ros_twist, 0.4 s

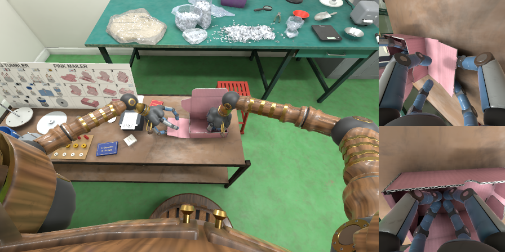R 623 -58 21, 9 17 -98, 58 79 19, 11, tips 0 -13 176, 17 1 179, 0 18 179, -17 1 178. L 589 181 39, 10 -66 -74, -78 41 -47, 69, tips 0 45 179, 45 0 179, 0 -44 179, -45 0 179. Base. Camera 100 11 857, 52 7 -85, 14 -99 0

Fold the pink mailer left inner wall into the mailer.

right_twist: {linear: {x: 0.001, y: 0.001, z: 0.000}, angular: {x: 0.00, y: 0.00, z: 0.00}}
right_gripper: {position: 0.024}
right_thumb: {thumb_x: 0.000, thumb_y: -0.008, thumb_z: 0.003}
right_index: {index_x: 0.000, index_y: 0.000, index_z: 0.000}
right_middle: {middle_x: 0.000, middle_y: 0.000, middle_z: 0.000}
right_ring: {ring_x: -0.001, ring_y: -0.002, ring_z: 0.001}
left_twist: {linear: {x: 0.003, y: -0.035, z: 0.054}, angular: {x: -0.26, y: -0.05, z: 0.02}}
left_gripper: {position: 0.069}
left_thumb: {thumb_x: 0.000, thumb_y: 0.000, thumb_z: 0.000}
left_index: {index_x: 0.000, index_y: 0.000, index_z: 0.000}
left_middle: {middle_x: 0.000, middle_y: 0.000, middle_z: 0.000}
left_ring: {ring_x: 0.000, ring_y: 0.000, ring_z: 0.000}
cmd_vel: {linear: {x: 0.000, y: 0.000}, angular: {z: 0.000}}
